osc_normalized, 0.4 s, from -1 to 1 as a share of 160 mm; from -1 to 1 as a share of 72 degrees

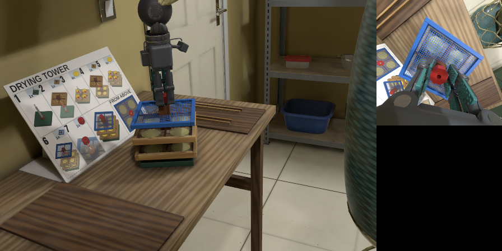R 699 -1 188, 0 1 -100, -79 61 0, 34. Camera 0 714 560, 59 -69 -43, -78 -63 -7

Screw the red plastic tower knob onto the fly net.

[0.003, 0.006, 0.000, -0.002, 0.000, -0.104, 0.14]
